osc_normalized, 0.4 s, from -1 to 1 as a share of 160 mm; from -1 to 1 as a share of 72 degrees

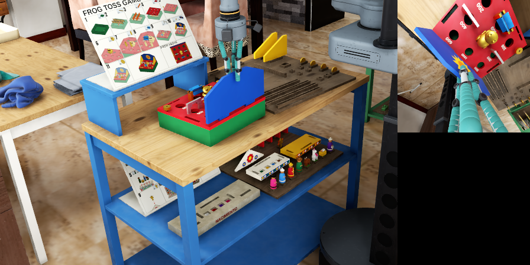R 358 402 202, 0 -1 -100, 100 6 0, 17. Base. Camera -751 1508 816, 68 -57 -46, -67 -74 -8

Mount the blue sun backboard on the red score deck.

[0.001, 0.001, -0.059, 0.000, 0.000, 0.000, 1.00, 0.000, 0.000, 0.000]
